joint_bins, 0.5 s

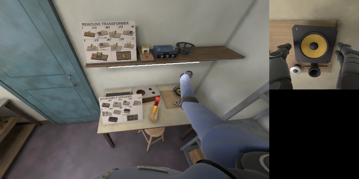R joints 48 18 19 34 28 -84 40, 931 -681 859, 1 0 -100, -7 -100 0, 150, tips 0 -87 177, 15 85 178, -15 85 178. Torso joints 934. Base. Head -5 45. Camera 140 -16 1751, 70 -6 -71, -10 -100 0

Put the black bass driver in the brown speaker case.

129 128 129 124 127 131 129 252 128 128 128 128 128 128 128 128 128 128 128 128 128 128 128
